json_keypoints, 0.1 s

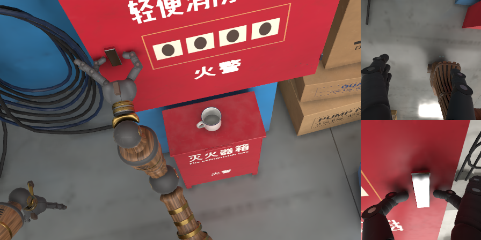R 648 -111 821, 98 0 17, 0 100 0, 47, tips 0 -33 129, 23 100 131, 0 31 130, -23 100 131. L 434 370 138, 0 0 -100, 0 -100 0, 126, tips 0 76 145, 23 -74 147, 0 -74 147, -23 -74 147. Camera -58 -301 1929, 39 3 -92, -18 -98 -11
{"right": {"points": [529.9, -111.3, 799.7, 648.1, -144.8, 820.5, 648.2, -78.1, 820.5], "thumb": [0.0, -33.0, 128.6], "index": [23.0, 100.0, 131.5], "middle": [0.0, 31.4, 129.8], "ring": [-23.0, 100.0, 131.5]}, "left": {"points": [433.4, 370.0, 258.0, 433.6, 296.9, 138.0, 433.8, 443.0, 138.0], "thumb": [0.0, 75.8, 144.9], "index": [23.0, -74.1, 146.5], "middle": [0.0, -74.1, 146.5], "ring": [-23.0, -74.1, 146.5]}}

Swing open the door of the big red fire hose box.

{"right": {"points": [534.9, -110.8, 798.5, 653.1, -144.2, 819.0, 653.2, -77.4, 819.1], "thumb": [0.0, -33.3, 128.9], "index": [23.0, 103.4, 128.3], "middle": [0.0, 31.2, 129.9], "ring": [-23.0, 103.4, 128.3]}, "left": {"points": [435.0, 370.9, 257.6, 435.1, 297.8, 137.6, 434.9, 443.9, 137.6]}}
